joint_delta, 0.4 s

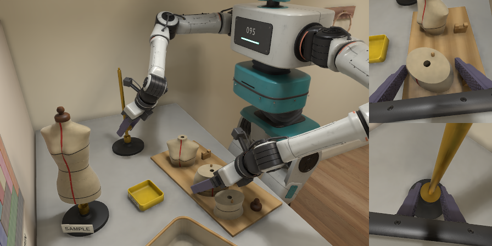R joints 94 3 -122 73 -107 83 -50, 577 -140 77, 34 -50 -80, -82 -57 0, 44. L joints 82 74 -119 110 -51 28 -76, 401 212 39, 21 -68 -70, -96 -29 0, 115. Torso joints 367. Base. Camera 748 808 604, -36 -81 -47, -91 41 -1

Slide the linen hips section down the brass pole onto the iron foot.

R456448518357554551540489 L501497500498499500503500 B500500500
